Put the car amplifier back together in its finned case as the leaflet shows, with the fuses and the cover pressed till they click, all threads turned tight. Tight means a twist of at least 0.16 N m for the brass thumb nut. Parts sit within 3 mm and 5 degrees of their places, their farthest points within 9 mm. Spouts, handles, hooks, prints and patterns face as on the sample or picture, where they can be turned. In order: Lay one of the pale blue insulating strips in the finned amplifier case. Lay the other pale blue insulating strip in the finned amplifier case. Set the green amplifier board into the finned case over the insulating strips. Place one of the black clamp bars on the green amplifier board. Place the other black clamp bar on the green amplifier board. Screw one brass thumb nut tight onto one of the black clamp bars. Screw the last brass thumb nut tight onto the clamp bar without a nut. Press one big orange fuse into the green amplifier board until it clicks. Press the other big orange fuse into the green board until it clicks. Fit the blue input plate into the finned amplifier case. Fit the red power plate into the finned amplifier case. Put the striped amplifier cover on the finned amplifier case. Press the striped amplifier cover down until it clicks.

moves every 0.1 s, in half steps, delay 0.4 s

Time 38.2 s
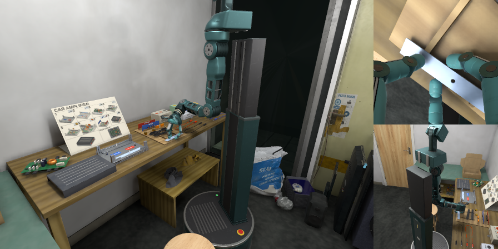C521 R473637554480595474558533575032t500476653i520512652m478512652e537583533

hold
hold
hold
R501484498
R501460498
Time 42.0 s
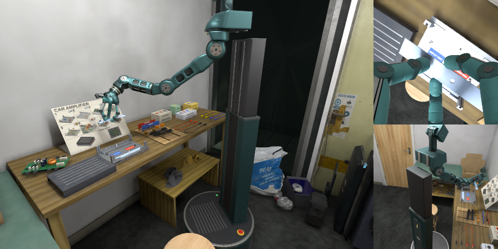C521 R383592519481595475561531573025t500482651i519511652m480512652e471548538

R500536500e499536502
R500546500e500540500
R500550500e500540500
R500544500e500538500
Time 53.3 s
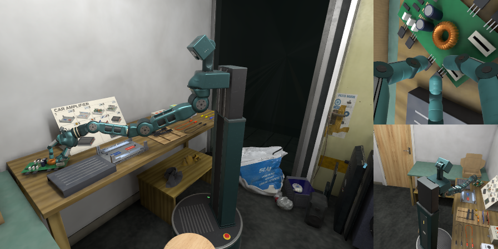C521 R331628468444579475572561533024t500479652i518510653m483510653e439600505

R500512500t500504500i495497500m505497500
R500510500t500505500
Rt500504500i495497499m505497499
Rt500504500i500500499m500500499
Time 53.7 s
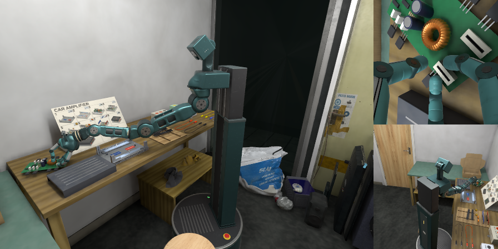C521 R331633468444579475572561533024t500479652i518510653m483510653e440602505

R500504500t500502499i494497497m506497497
Rt500506496i488493493m512493493
R500502500t500511493i482489489m518489489
Rt500510494i481489488m519489488
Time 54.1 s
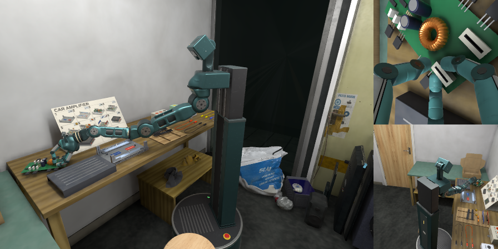C521 R331634468444579475572561533015t500485652i514508653m486508653e440602505

Rt500506497
Rt500501500
Rt500500501i482490490m517490490
R505500503501496498500t500498501i484491491m516491491
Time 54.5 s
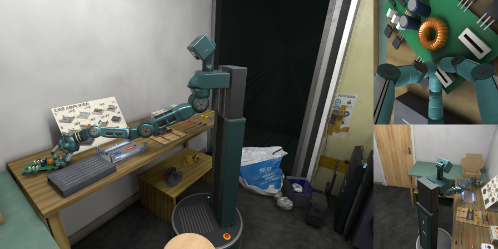C521 R331635468444579475572561533007t500494647i513507652m488507652e440602506

R509500505499492497500t500497502i485492492m514492492
R509500508500492496500i486492493m513492493
R512500507502490497500t500498501i487493493
R516500512503488495500m512493493
R519500514504486493500t500498500i488493493
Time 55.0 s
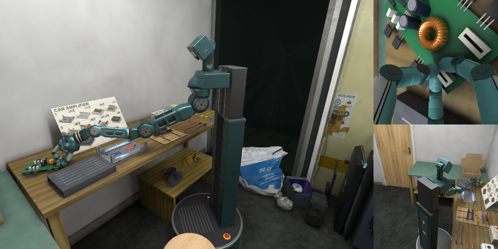C521 R332635469445579474572561534006t500496646i513507652m488507652e440603506

R520502517504484493500t500499501i488493494m512493494
R516502512503486495500t500499501i489493494
R507502507m511493494
R503502502
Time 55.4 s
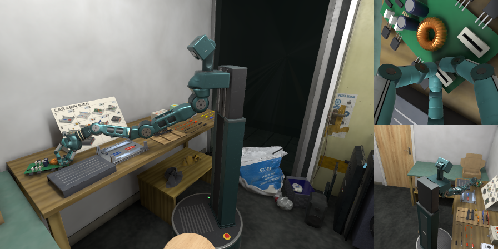C521 R335635471450582471571558541008t500493648i513507652m487507652e440605508

hold
hold
R500500500
hold
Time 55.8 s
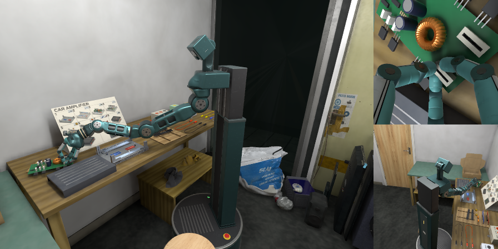C521 R337635473454583469569555547008t500492649i513507652m487507652e440606511

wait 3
R509500508502492497500
R519498514504484493500
R521498520505482491500
R521500520506482494500
R519500519506484494500
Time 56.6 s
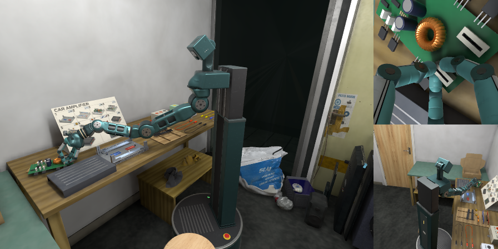C521 R338635473455584469569555548008t500492649i513507652m487507652e440606511

R520500517506484494500
R517500518506484494500
R517500518506484494500
R519500519506484494500
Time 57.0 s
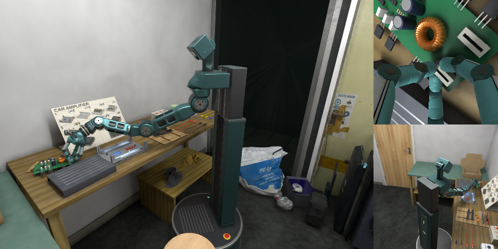C521 R342635477463587467564549559008t500492649i513507652m487507652e439605515

R518500520506484494500
R519502519507484497500
R517504518504484500500
R512504512502490501500
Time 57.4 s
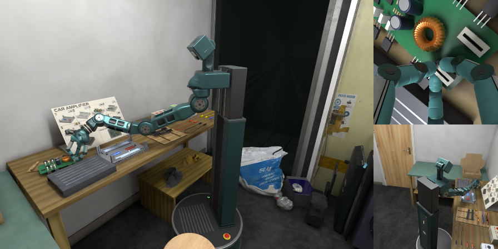C521 R347635482472590467558543569008t500492649i513507652m487507652e438604519

hold
hold
hold
R508502510503500502500
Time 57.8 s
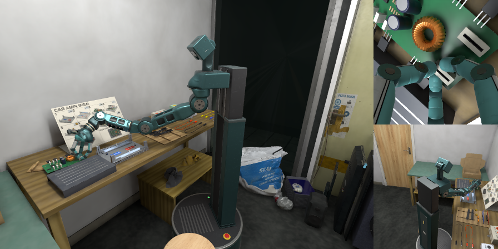C521 R350635485475591467551541576008t500492649i513507652m487507652e438604521

R517506518505500503500
R520510521505500503500
R517508522505500503500
R517506522506500501500
R515506521506500499500
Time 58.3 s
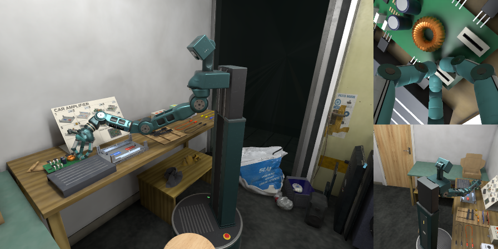C521 R351635486475591468550541577008t500492649i513507652m487507652e439605522

R509502512t500497502i492496496m508496496
Rt500492503i499499498m501500498
Rt500488504i503502500m496502500
R500500500t500488504i504502500m496502500
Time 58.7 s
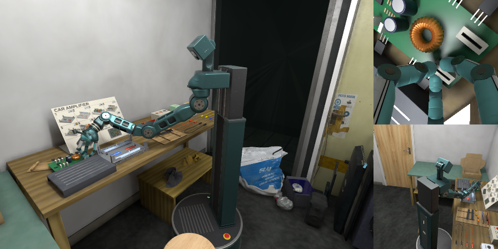C521 R355637491473592471549539578008t500492648i513508652m487507652e442612523

Ri504502500m496502500
Rt500499500i502501500m498501500
hold
hold
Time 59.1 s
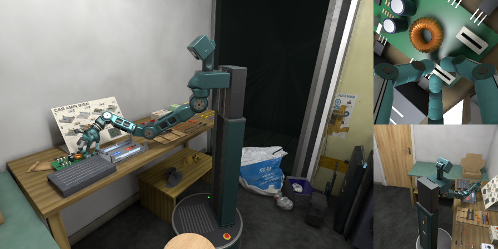C521 R356638492473592472549538578015t500485651i514508652m486508652e443613524

R500490500
R502478501
R503468499
R504466500503498502500
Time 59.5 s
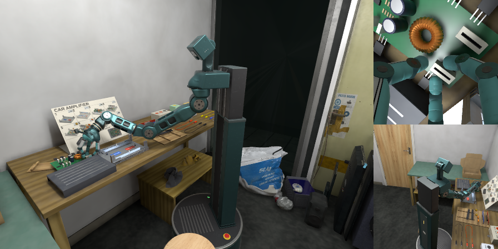C521 R356638492473592472549538579024t500480652i517510652m482510652e442613524

R498462503520488517500
R492462509538476533500
R489458510549466542500
R488454509554462545500t500496500i503502500m497502500
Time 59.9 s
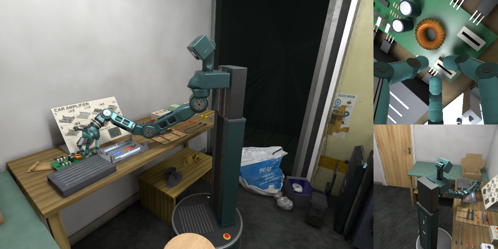C521 R357633492473592472549538579024t500480652i517510652m482510652e442612524

R488442504558460547500t500491500i508504500m493504500
R490434501561460549500t500486500i512507500m488507500
R494424494563458550500t500489500i510506500
R497420489565454551500m493504500
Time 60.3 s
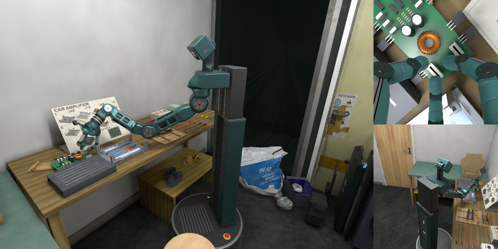C521 R354624495453588492524521595024t500480652i518510652m482510652e442611521

R503416480567452551500
R508416475568454549500
R514418466571454546500
R516424458572452544500
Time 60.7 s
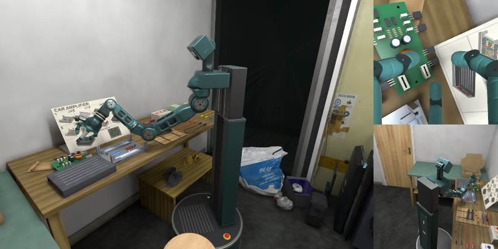C521 R352605495420559508489472595052t500466652i529517652m471517652e443612514

R519432453571452541500
R520442451570452538500
R518454448570450536500
R517468445572450532500
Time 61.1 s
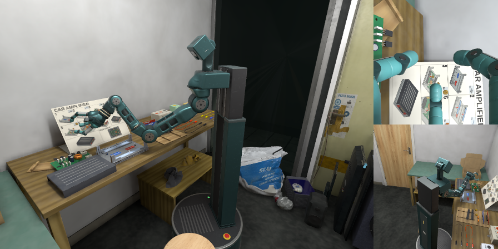C521 R353589489404528500479429567054t500465652i530518652m469518652e444612510

R513482445573450531500
R509494447572450528500
R503510453572450523500
R497524458575450520500
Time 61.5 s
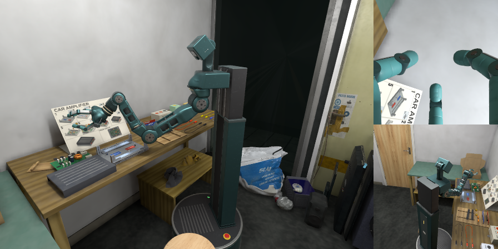C521 R358577477404507472489402514054t500465652i530518652m469518652e444612505

R492536467576450518500
R487546476575450515500
R481558489574450513500
R478564501574450510500
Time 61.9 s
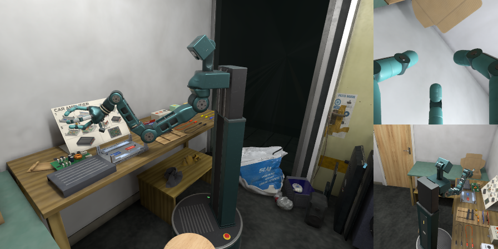C521 R359577465419513443513409460054t500465652i530518652m469518652e444609503

R477572514573450507500
R476574523573450507500
R475576536571452506500
R476576544569454502500
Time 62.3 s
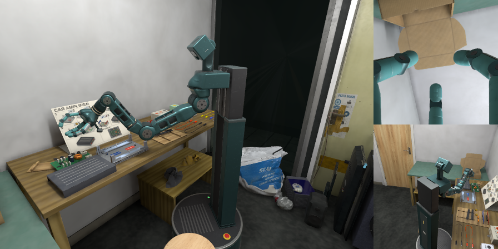C521 R356591461444546431548450428054t500465652i530518652m469518652e441603502

R476572551566456500500
R477566556563458501500
R480560560558460501500
R482554560555462498500
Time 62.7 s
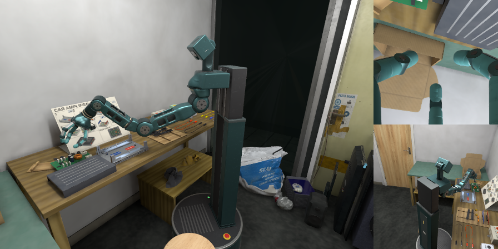C521 R352606467462574444573486433054t500465652i530518652m469518652e439599503

R483544558549464497500
R486538550542468497500
R491522530525482501500
hold
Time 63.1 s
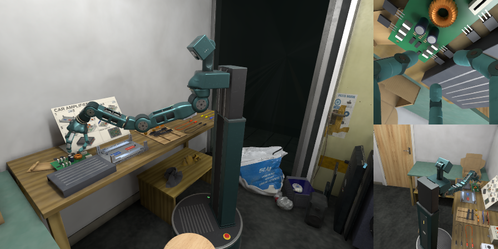C521 R347621480476593473590511459054t500465652i530518652m469518652e437593504

hold
R501498498500500500500
hold
R500502500
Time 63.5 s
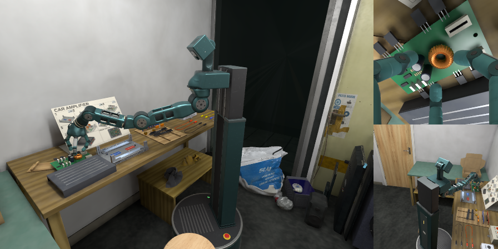C521 R345628490480598494596519480054t500465652i530518652m469518652e436590505

R502516501501500498500
R503530499502500497500
R501532498502500497500
R500528500
R500522500
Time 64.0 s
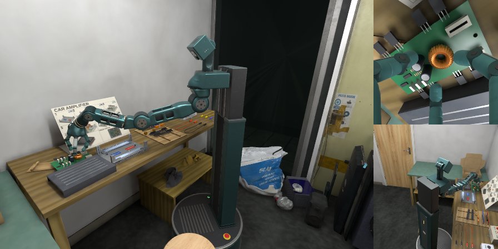C521 R345628489480598494596519480054t500465652i530518652m469518652e436590505

R500518500t500502500i498499500m502499500
R500512500t500504500i496498500m504498500
R500508500t500504500i496498500
Rt500504500i496498500m504498500
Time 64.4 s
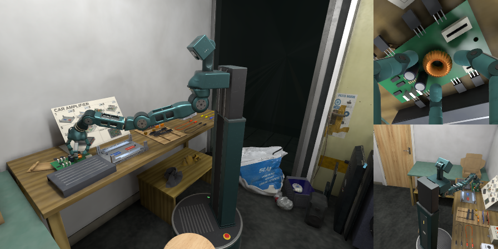C521 R345634489482598495597517481054t500465652i530518652m469518652e436591505

Rt500504500i496498500m504498500
Rt500504500i496498500m504498500
Rt500499500i496498500m504498500
Rt500499500i500500501m504498500
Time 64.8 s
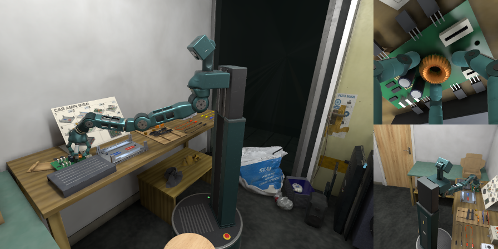C521 R345637489482598495597517481047t500469652i528516652m472516652e436592505

Rt500508497i491495496m509495496
Rt500517494i481489491m519489491
Rt500519492i477487487m522487487
Ri478487488m522488488
Rt500518492
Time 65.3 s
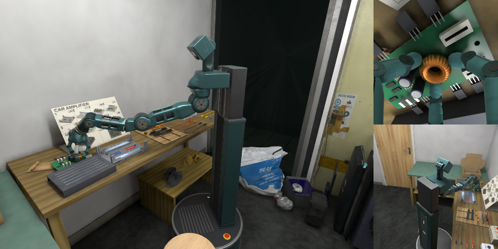C521 R345637489482598495597517481040t500471652i524514653m476514653e436592505

Ri477487488m522488488
Rt500519492m522487488
Ri476486487m523487487
R500494500t500520492
R500486500t500520491i475486486m524487486e500486500
R500472500t500521491m524486486e500472500
R500462500e500464500
R502454501e500462500
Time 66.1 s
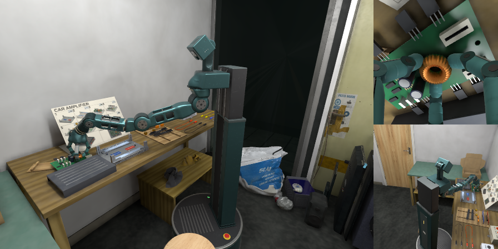C521 R345637489482598495597517481036t500473652i523513652m478513651e436592505

R500446500e500456500
R500446500e498454499
R500452500e500456500
R500456500e500460500
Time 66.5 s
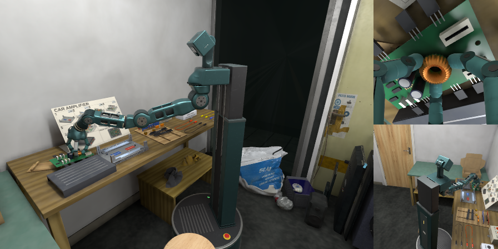C521 R345631489482598495597517481035t500473652i523513652m478513651e436587505

R500460500e500462500
R500460500e500464500
R500462500e500466500
R503466499e500468500
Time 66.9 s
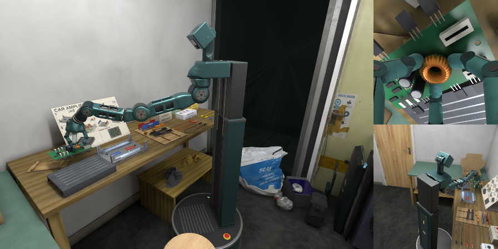C521 R345620489482598495597517481035t500473652i523513652m478513651e436577505

R503462499e502464501
R500456500e500458500
R500456500e500460500
R502460501e500462500
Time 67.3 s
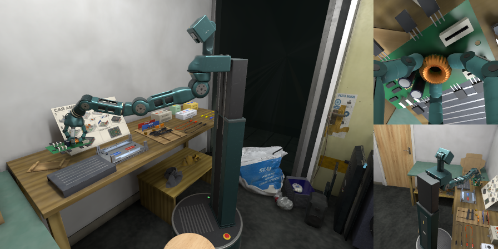C521 R345612489482598495597517481035t500473652i523513652m478513651e436569505

R500456500e500458500
R500456500i474486486m525487487e500460500
R502460501i474486486m525487487e500464500
R502462501i474486486m525487487e500462500
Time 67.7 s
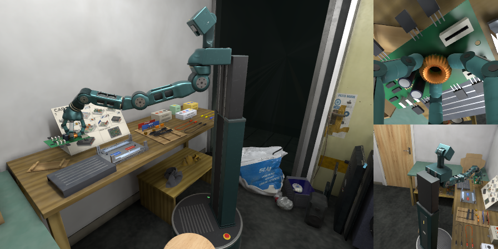C521 R345604489482598495597517481035t500473652i523513652m478513651e436561505

R500458500i474486486m525487486e500458500
R500456500i474486486m525487486e500458500
R500454500i474486486m525487486e500460500
R502462501i474486486m525488486e500464500
